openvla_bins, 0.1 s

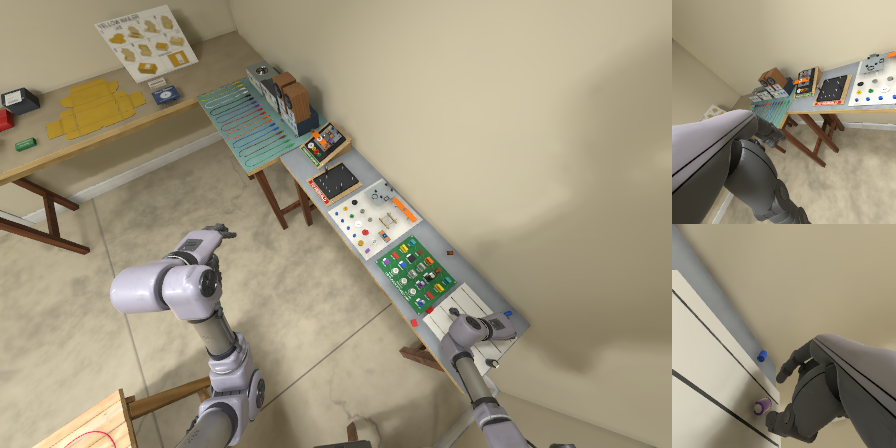R 566 374 793, 48 63 62, 84 -54 -9, 22, tips 15 21 124, 23 72 126, 5 43 74, -11 40 66, -27 38 59. L -290 81 579, -7 38 92, -5 92 -38, 96, tips 15 12 123, 26 -105 124, 5 -106 125, -16 -106 122, -40 -102 103. Base. Head -6 64. Camera 930, 0 -43 -90

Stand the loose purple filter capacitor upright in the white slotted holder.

127 128 128 122 127 115 58 128 128 128 128 128 128 128 128 128 128 128 128 128 128 128 128 128 128 128 128 128 255 128 128 128 128 128 128 128 128 128 128 128 128 128 128 128 128 128 128 128 128
